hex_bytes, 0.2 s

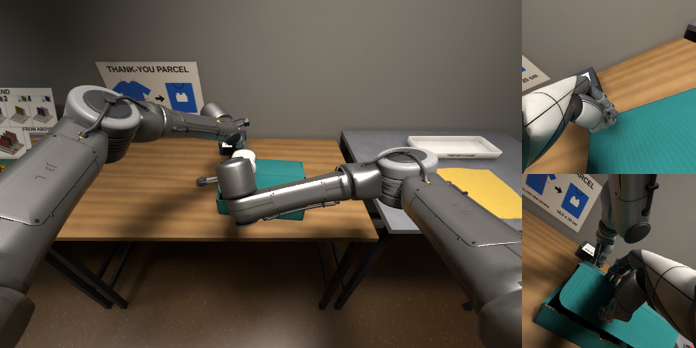R -58 475 514, 2 94 33, 7 -33 94, 58, tips 12 13 134, 25 87 135, 6 87 135, -11 83 131. L -68 534 707, 27 95 -13, 1 -14 -99, 0, tips 18 -46 134, 26 -56 136, 7 -54 135, -11 -55 132. Base. Head 0 42. Camera 1444, 0 67 74, 100 0 0

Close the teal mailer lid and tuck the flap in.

8008008008008008009598008128028008008008008008008008008007F47F3829800800800FFF800800800800800800800800800800800800800800800800800
